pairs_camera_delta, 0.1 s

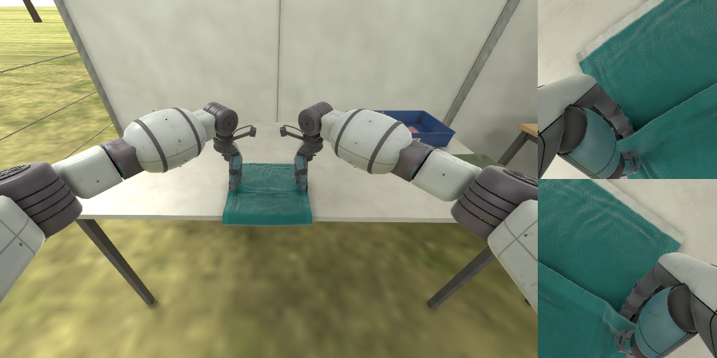R 120 24 791, 0 99 13, 1 -13 99, 12, tips 21 42 153, 30 74 155, 6 75 155. L -125 24 793, 0 99 14, 0 14 -99, 14, tips 21 -41 153, 30 -75 155, 6 -75 154. Base. Head 0 39. Camera 554, 0 -78 -63

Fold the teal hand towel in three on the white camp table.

R: position x=+0 y=-2 z=+2 rotation rx=+2.0 ry=+0.0 rz=+0.0 grip=+5 thumb thumb_x=+0 thumb_y=-4 thumb_z=+0 index index_x=+0 index_y=+4 index_z=+0 middle middle_x=+0 middle_y=+4 middle_z=+0 | L: position x=+0 y=-2 z=+1 rotation rx=+2.0 ry=+0.0 rz=+0.0 grip=+4 thumb thumb_x=+0 thumb_y=+4 thumb_z=+0 index index_x=+0 index_y=-3 index_z=+0 middle middle_x=+0 middle_y=-4 middle_z=+0 | base forward=+0 left=+0 turn_left=+0.0
